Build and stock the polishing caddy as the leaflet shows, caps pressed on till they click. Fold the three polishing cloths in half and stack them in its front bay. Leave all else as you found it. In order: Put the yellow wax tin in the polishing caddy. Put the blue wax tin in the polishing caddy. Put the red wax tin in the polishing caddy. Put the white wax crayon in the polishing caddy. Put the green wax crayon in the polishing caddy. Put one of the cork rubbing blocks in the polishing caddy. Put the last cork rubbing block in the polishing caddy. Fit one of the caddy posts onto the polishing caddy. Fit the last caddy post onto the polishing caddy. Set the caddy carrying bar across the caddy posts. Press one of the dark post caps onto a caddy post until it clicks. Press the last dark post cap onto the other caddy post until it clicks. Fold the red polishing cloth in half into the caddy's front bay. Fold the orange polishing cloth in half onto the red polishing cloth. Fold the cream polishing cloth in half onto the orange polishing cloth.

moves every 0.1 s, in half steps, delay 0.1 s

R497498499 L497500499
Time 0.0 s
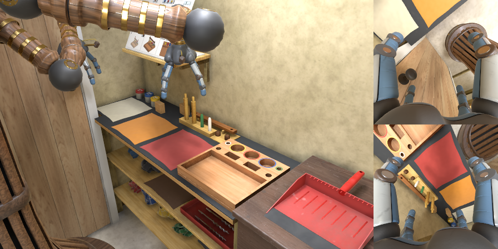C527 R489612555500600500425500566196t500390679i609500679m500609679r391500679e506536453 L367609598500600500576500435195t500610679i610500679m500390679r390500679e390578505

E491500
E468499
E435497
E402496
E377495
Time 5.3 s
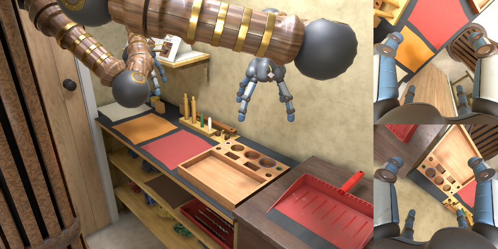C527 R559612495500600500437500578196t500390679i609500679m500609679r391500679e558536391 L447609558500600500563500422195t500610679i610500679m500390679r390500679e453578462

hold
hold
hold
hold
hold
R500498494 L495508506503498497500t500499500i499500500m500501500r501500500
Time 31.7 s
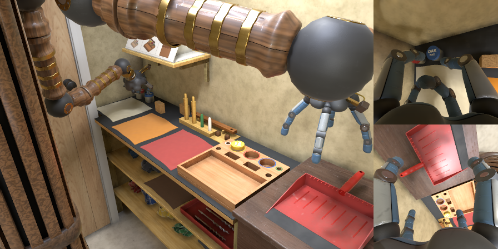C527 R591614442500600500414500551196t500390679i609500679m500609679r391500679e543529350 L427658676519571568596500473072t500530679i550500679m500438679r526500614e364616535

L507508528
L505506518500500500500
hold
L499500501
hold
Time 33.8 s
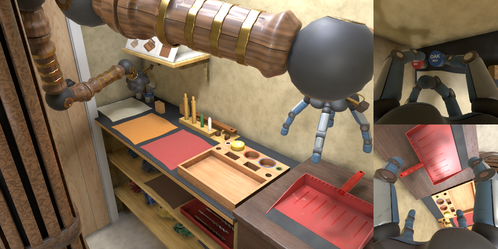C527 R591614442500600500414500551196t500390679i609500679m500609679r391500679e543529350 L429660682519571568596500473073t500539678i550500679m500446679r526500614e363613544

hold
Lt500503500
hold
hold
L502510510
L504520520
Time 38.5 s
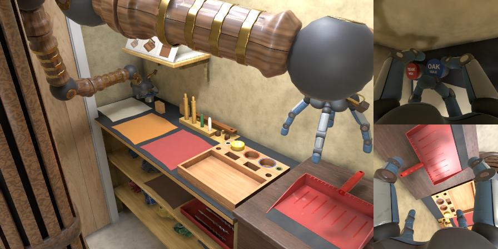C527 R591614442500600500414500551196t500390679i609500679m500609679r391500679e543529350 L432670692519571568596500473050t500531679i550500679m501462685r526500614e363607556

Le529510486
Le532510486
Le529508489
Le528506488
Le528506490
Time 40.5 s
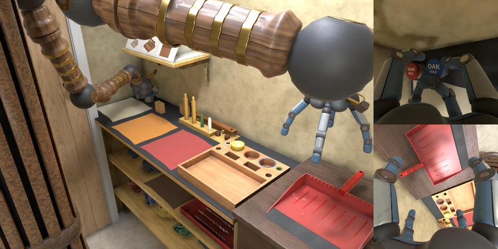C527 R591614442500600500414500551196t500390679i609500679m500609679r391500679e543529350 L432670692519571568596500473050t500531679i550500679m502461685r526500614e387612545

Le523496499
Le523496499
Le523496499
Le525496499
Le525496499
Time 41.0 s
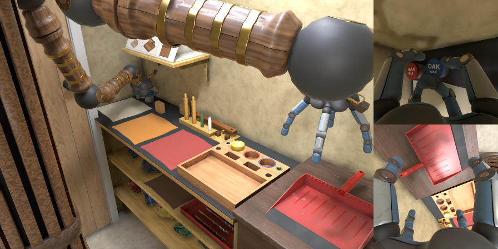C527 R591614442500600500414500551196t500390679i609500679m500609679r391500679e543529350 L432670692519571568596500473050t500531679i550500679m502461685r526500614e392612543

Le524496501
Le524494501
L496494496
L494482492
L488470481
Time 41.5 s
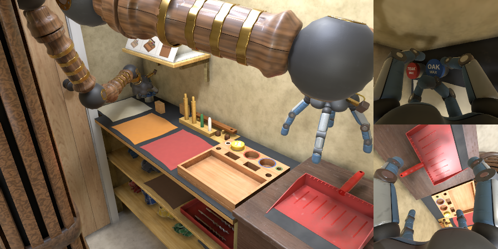C527 R591614442500600500414500551196t500390679i609500679m500609679r391500679e543529350 L432670691519571568596500473050t500530679i550500679m500461685r526500614e397612542

L483460465
L475458447
L469460430
L469466419
L473470415
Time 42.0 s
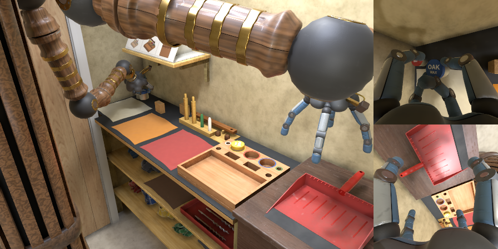C527 R591614442500600500414500551196t500390679i609500679m500609679r391500679e543529350 L426659678519571568596500473050t500530679i550500679m500461685r526500614e390616530

L485476413
L500480409500502500500
L511482409500504500500
L516484409499508499500
L521486410499510499500
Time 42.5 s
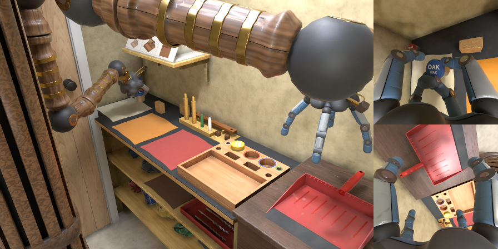C527 R591614442499600500414500551196t500390679i609500679m500609679r391500679e543529350 L425653653520571568596501471050t500530679i550500679m499460685r526500614e376620511

L524488410499510499500
L528490411500510500500
L532490412500510500500
L536490414499512499500e453492465
L542492416499514499500
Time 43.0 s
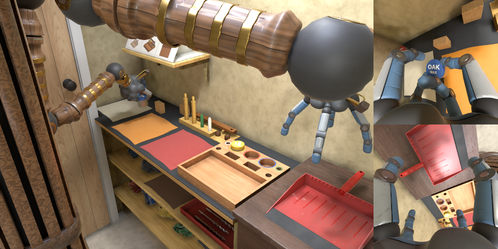C527 R591614442500600500414500551196t500390679i609500679m500609679r391500679e543529350 L433650628526571566593501462050t500530679i550500679m499460685r526500614e362620496

L545494419500512500500
L548494422500512500500
L554496424499512499500
L555496426499512499500
L557494427500514500500
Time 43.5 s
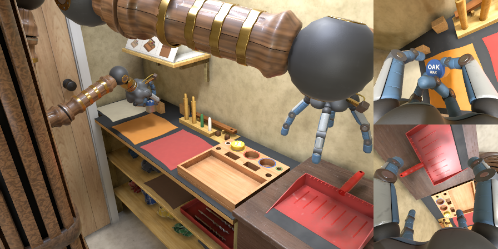C527 R591614442500600500414500551196t500390679i609500679m500609679r391500679e543529350 L447649606533571562588500452050t500530679i550500679m499460685r526500614e353617489

L558496429500514500500
L557498430499514499500e490500505
L557496430499516499500
L557496430499516499500
L558496429500516500500
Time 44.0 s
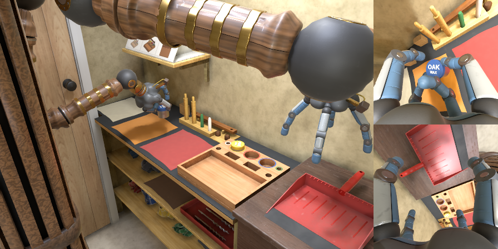C527 R591614442500600500414500551196t500390679i609500679m500609679r391500679e543529350 L464648586542571557581500441050t500530679i550500679m499460685r526500614e350617488

L557496427500516500500
L555496429499516499500
L557496430499518499500
L558496429499518499500
L556496431500516500500e514506524
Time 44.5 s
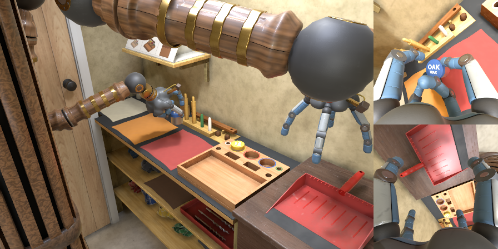C527 R591614442500600500414500551196t500390679i609500679m500609679r391500679e543529350 L481647566550571550570500429050t500530679i550500679m499460685r526500614e351617490

L556496434501516499500e517506526
L556498434499516499500e523506519
L554498433499516499500e529506516
L557496430500518500500
L557498430500518500500
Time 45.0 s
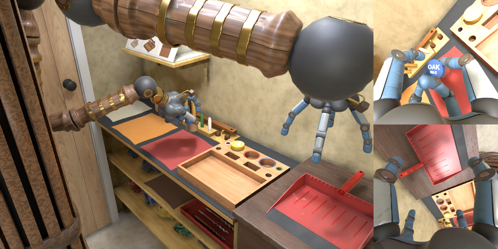C527 R591614442500600500414500551196t500390679i609500679m500609679r391500679e543529350 L497647547557571542559500419050t500530679i550500679m499460685r526500614e357619495

L558496431499516499500
L558498429499516499500
L560496430499516499500
L558496431499516499500
L558498431500516500500
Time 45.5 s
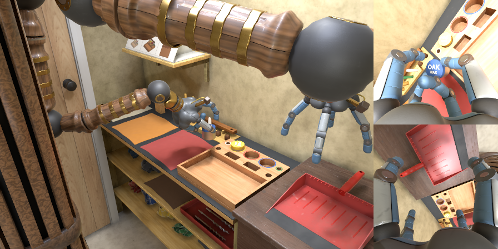C527 R591614442500600500414500551196t500390679i609500679m500609679r391500679e543529350 L515647527563571533546500411050t500530679i550500679m499460685r526500614e367620498

L563498433500514500500
L567498440499514499500
L572500446499516499500
L575502452499516499500
L578502455499514499500
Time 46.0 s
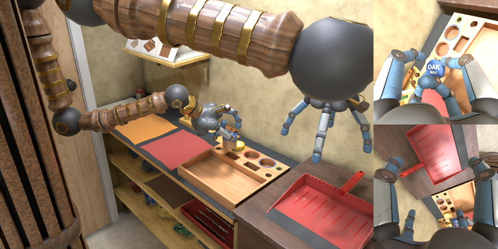C527 R591614442500600500414500551196t500390679i609500679m500609679r391500679e543529350 L534647510566571525534501406050t500530679i550500679m499460685r526500614e384620502

L579502459499514499500
L582504464499514499500
L579508467499512499500
L571512473500508500500
L557516479500506500500
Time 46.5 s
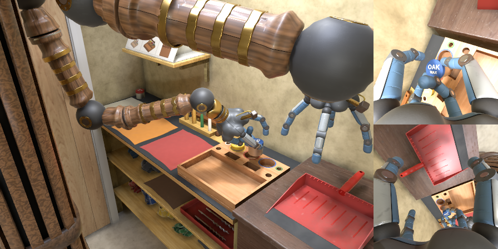C527 R591614442500600500414500551196t500390679i609500679m500609679r391500679e543529350 L557650499569571517523501403050t500530679i550500679m499460685r526500614e405617506

L536522490
L520526496
L507524498
L501514501499500499500
L499506501
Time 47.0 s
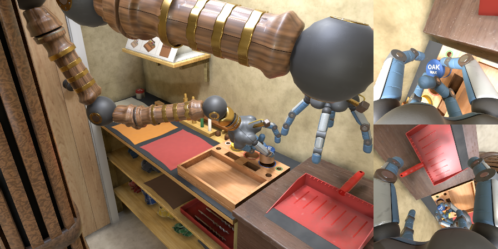C527 R591614442500600500414500551196t500390679i609500679m500609679r391500679e543529350 L565656496569571516521501402050t500530679i550500679m499460685r526500614e414614507

hold
hold
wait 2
L496496502
L496494502
hold
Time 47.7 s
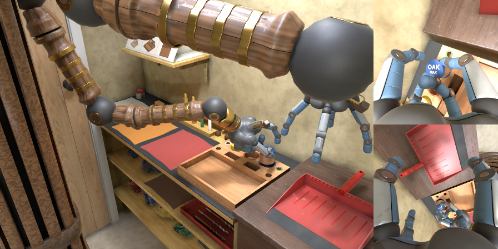C527 R591614442500600500414500551196t500390679i609500679m500609679r391500679e543529350 L565657497569571515521500402050t500530679i550500679m499460685r526500614e414614507

hold
L497498500
L497500500501500499500
L499502499504500498500
L499502499506500500500
L500502500507500498500
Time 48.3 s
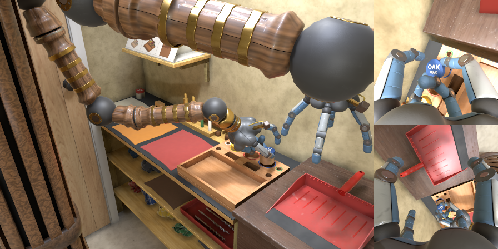C527 R591614442500600500414500551196t500390679i609500679m500609679r391500679e543529350 L566657496569570517521502402050t500530679i550500679m499460685r526500614e414614507

L500502500507500498500
L499504499506500500500
L499504499504500501500
L497506500
L497506500
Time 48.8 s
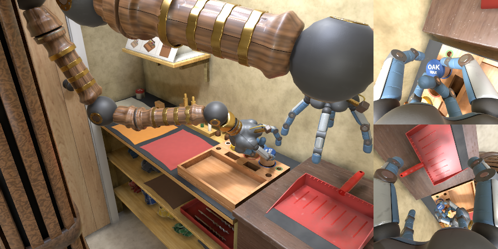C527 R591614442500600500414500551196t500390679i609500679m500609679r391500679e543529350 L566659496569569520521507403050t500530679i550500679m499460685r526500614e415613506

L494508500
L496508499
L497508500
L497508500
L497508500
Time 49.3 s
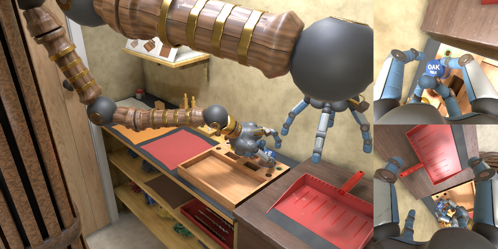C527 R591614442500600500414500551196t500390679i609500679m500609679r391500679e543529350 L566662496569569520521507403050t500530679i550500679m499460685r526500614e415613506

L497508500
L497506500
L497508500
L497508500
L497506500
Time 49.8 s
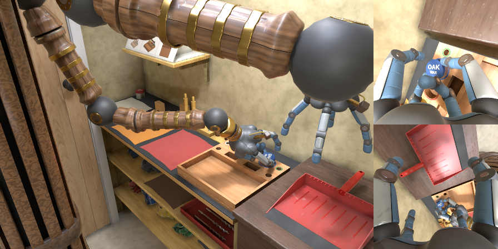C527 R591614442500600500414500551196t500390679i609500679m500609679r391500679e543529350 L566665496569569520521507403050t500530679i550500679m499460685r526500614e415613506

L497506500
hold
L497500500
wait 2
Lt500506499m500497500
Lt500505499m500496500
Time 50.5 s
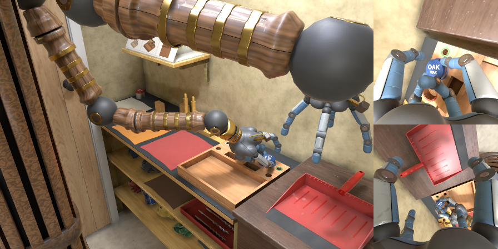C527 R591614442500600500414500551196t500390679i609500679m500609679r391500679e543529350 L566666496569569520521507403050t500530679i550500679m499460685r526500614e415613506

Lt500505499
Lt500506499m500496500
Lt500508500m501496499
Lt500509501m501496499
Lt500506502m501496499
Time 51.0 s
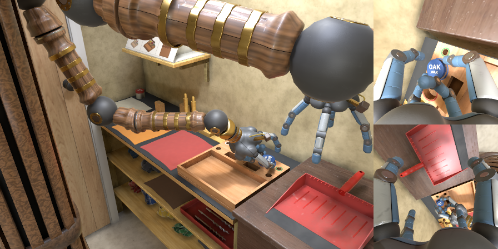C527 R591614442500600500414500551196t500390679i609500679m500609679r391500679e543529350 L566666496569569520521507403064t500539677i550500679m499456685r526500614e415613506

Lm500496499
Lm500496499
Lm500496499
Lm500496499
Lm500496499
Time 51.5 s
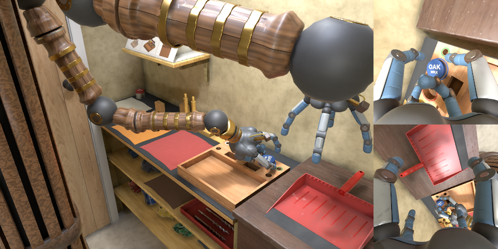C527 R591614442500600500414500551196t500390679i609500679m500609679r391500679e543529350 L566666496569569520521507403075t500545679i550500679m500450684r526500614e415613506

L497496500m500498499
L494484500m500500499
L494468500m500501499
L489450500m500502499
L479440505m500502499
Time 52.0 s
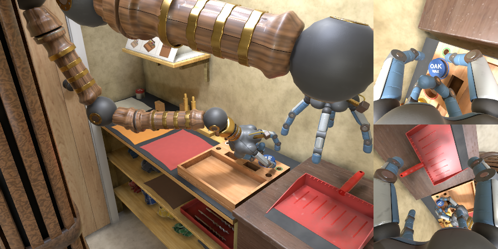C527 R591614442500600500414500551196t500390679i609500679m500609679r391500679e543529350 L566663496569569520521507403078t500545679i550500679m500448682r526500614e415613506

L454442517499496499500m500502499
L430452531497494500500m500502499
L417464540496494502500m500502499
L414472546494492500500m500502499
L414482548496492499500m500502499
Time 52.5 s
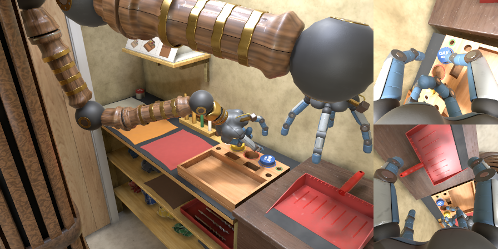C527 R591614442499600500414499551196t500390679i609500679m500609679r391500679e543529350 L552649502568570520524505403075t500545679i550500679m500451681r526500614e402617505

L414486551497492500500m500502499
L416490555497490500500m500501499
L419492558497490500500
L422496564497488500500
L425498566496488499500
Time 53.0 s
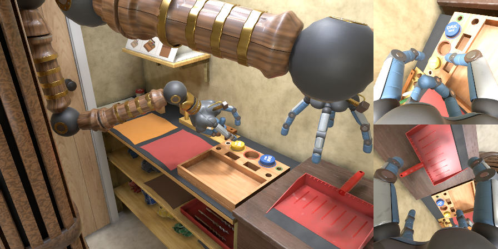C527 R591614442500600500414500551196t500390679i609500679m500609679r391500679e543529350 L529645516567571523531501405073t500545679i550500679m500453679r526500614e380621502

L428500569499488499500
L428502569499486499500
L428502569499484499500
L428502569500484500500
L429502568500484500500
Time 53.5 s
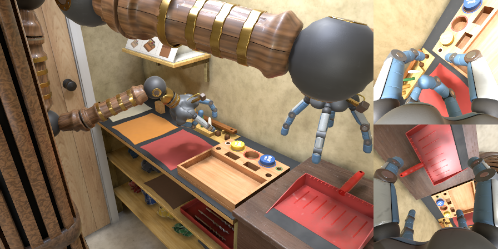C527 R591614442500600500414500551196t500390679i609500679m500609679r391500679e543529350 L509646535565570528542497410073t500545679i550500679m500453679r526500614e363620497

L430502569500482500500
L430502569500482500500
L430504569501482501500
L432502570503480500500
L430504572503480500500
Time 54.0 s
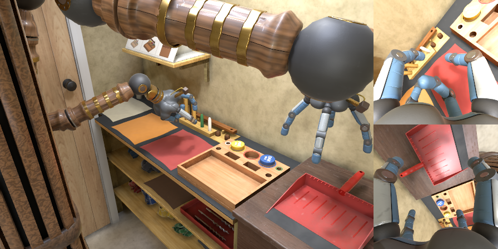C527 R591614442500600500414500551196t500390679i609500679m500609679r391500679e543529350 L491646554560571538556497417073t500545679i550500679m500453679r526500614e353618492

L432504570501480501500e481494491
L432504570501480501500e484496494
L433504572501480501500
L433504572501480501500
L433504572503480500500
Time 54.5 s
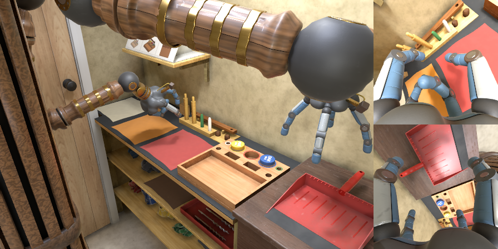C527 R591614442500600500414500551196t500390679i609500679m500609679r391500679e543529350 L472648574551570549570498429073t500545679i550500679m500453679r526500614e347616488

L433504572503480500500
L435506573501480501500
L435506573501482501500
L435506573503482500500e506502505
L435504573503482500500e507504510
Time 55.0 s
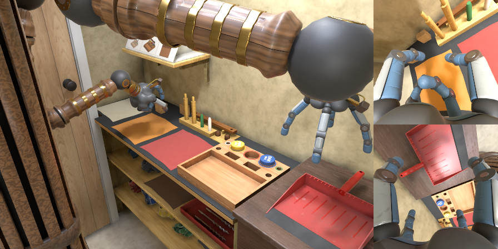C527 R591614442500600500414500551196t500390679i609500679m500609679r391500679e543529350 L454649595541570558582499443073t500545679i550500679m500453679r526500614e348616486

L436504575501484501500
L438506576500484500500
L439508577501484499500
L442510580503486500500
L444512581501486501500
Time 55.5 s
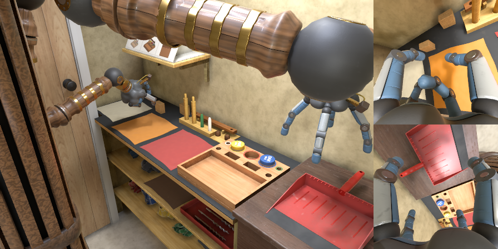C527 R591614442500600500414500551196t500390679i609500679m500609679r391500679e543529350 L437651616532569564590499456073t500545679i550500679m500453679r526500614e352617489

L449514581501486499500
L452514584503486500500
L455514587503486500500
L458514586503486500500
L461516586503488500500
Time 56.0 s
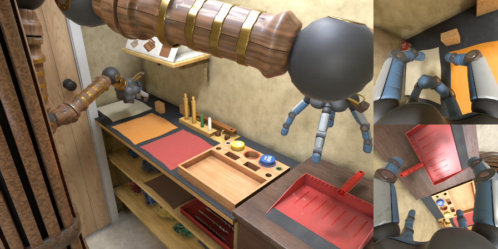C527 R591614442500600500414500551196t500390679i609500679m500609679r391500679e543530350 L424655639524568569595500468073t500545679i550500679m500453679r526500614e362620497

L464514589503488500500
L465512590501486499500
L469508592501484499500
L475506594501486501500
L485504595501486501500
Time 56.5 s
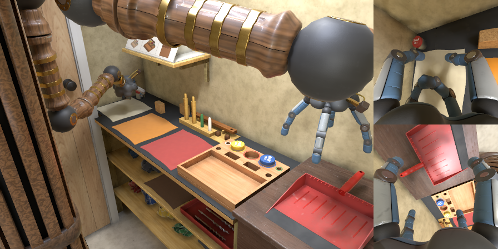C527 R591614442500600500414500551196t500390679i609500679m500609679r391500679e543530350 L414659664516567572598499480073t500545679i550500679m500453679r526500614e377620513

L496504595503488500500
L506502585503488500500
L510500575503490500500
L511498559501492501500
L510498545501494501500
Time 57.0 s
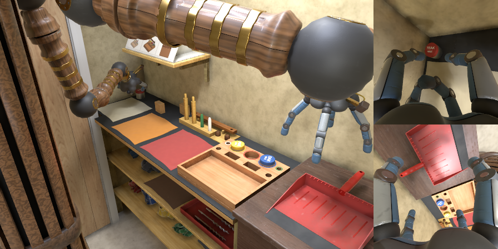C527 R591614442500600500414500551196t500390679i609500679m500609679r391500679e543529350 L413660689508566575600499490073t500545679i550500679m500453679r526500614e392616533

L508498532
L505498521
L502498510
L499498501501498499500
hold
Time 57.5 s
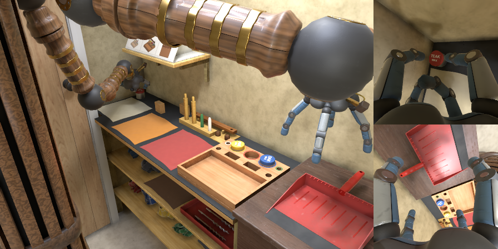C527 R591614442500600500414500551196t500390679i609500679m500609679r391500679e543529350 L415660697505566575600500493073t500545679i550500679m500453679r526500614e396612541

L497500500500500500500
hold
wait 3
L499500499
hold
hold
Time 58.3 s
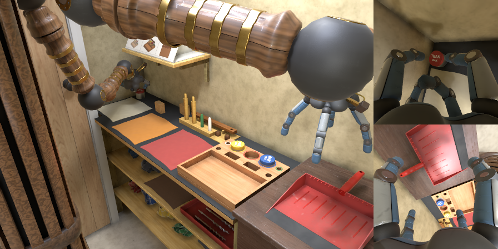C527 R591614442500600500414500551196t500390679i609500679m500609679r391500679e543529350 L415660697505566575600500494073t500545679i550500679m500453679r526500614e396612541

hold
L498510511
L499520521
L500524527
L500524527
L500524527
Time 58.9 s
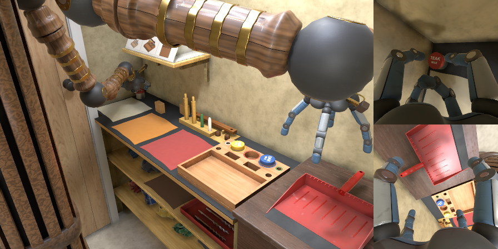C527 R591614442500600500414500551196t500390679i609500679m500609679r391500679e543529350 L416664701505566575600500494073t500545679i550500679m500453679r526500614e398611545

L499522524
L499522524
L499520524
L498512514
hold
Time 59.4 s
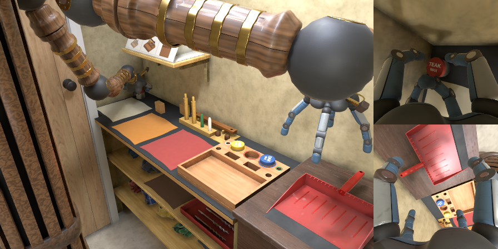C527 R591614442500600500414500551196t500390679i609500679m500609679r391500679e543529350 L416670708505566575600500494073t500545679i550500679m500453679r526500614e400606553

hold
hold
hold
Lt500494501m500504501
hold
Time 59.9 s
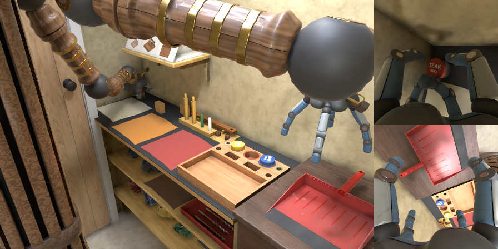C527 R591614442500600500414500551196t500390679i609500679m500609679r391500679e543529350 L416671709505566575600500494073t500545679i550500679m500453679r526500614e401606553

Lt500493501
Lt500491499m500504501
Lm500504501
hold
Lt500495499m500504501
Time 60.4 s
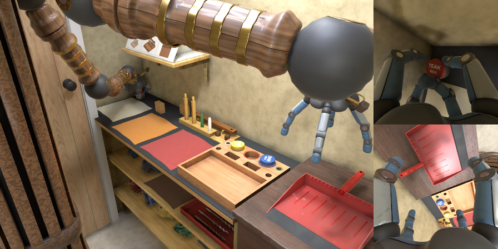C527 R591614442500600500414500551196t500390679i609500679m500609679r391500679e543529350 L416671709505566575600500494055t500533679i550500679m500459681r526500614e401606554

Lt500496498m500504501
Lt500496498
hold
Lm499504500
Lt500499499m498504501
